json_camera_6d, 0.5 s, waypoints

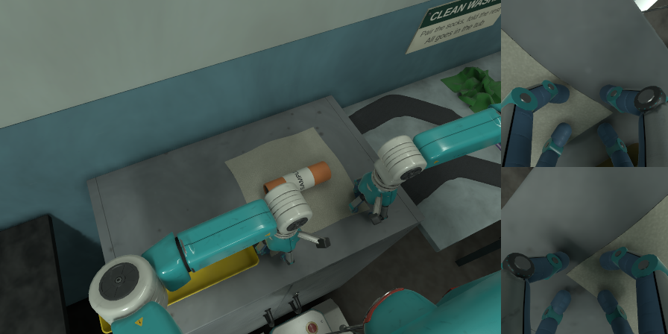R 286 93 827, -3 51 86, -43 -78 45, 41, tips 0 -28 123, 28 0 123, 0 27 123, -28 0 123. L 64 181 773, -1 51 86, 43 78 -46, 41, tips 0 28 123, 27 0 123, 0 -27 123, -27 0 123. Camera 771, 2 -51 -86
{"right": {"position": [0.286, 0.093, 0.827], "rotation": [-0.903, 0.353, -0.244, -0.429, -0.783, 0.450], "gripper": 0.041, "thumb": [0.000, -0.028, 0.123], "index": [0.028, 0.000, 0.123], "middle": [0.000, 0.027, 0.123], "ring": [-0.028, 0.000, 0.123]}, "left": {"position": [0.064, 0.181, 0.773], "rotation": [0.905, -0.361, 0.226, 0.426, 0.780, -0.459], "gripper": 0.041, "thumb": [0.000, 0.028, 0.123], "index": [0.027, 0.000, 0.123], "middle": [0.000, -0.027, 0.123], "ring": [-0.027, 0.000, 0.123]}}

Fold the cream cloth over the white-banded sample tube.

{"right": {"position": [0.285, 0.097, 0.833], "rotation": [-0.903, 0.354, -0.244, -0.429, -0.783, 0.451], "gripper": 0.042, "thumb": [0.000, -0.029, 0.123], "index": [0.027, 0.000, 0.123], "middle": [0.000, 0.028, 0.123], "ring": [-0.027, 0.000, 0.123]}, "left": {"position": [0.063, 0.185, 0.778], "rotation": [0.902, -0.364, 0.231, 0.431, 0.779, -0.456], "gripper": 0.042, "thumb": [0.000, 0.028, 0.123], "index": [0.028, 0.000, 0.124], "middle": [0.000, -0.027, 0.124], "ring": [-0.028, 0.000, 0.123]}}
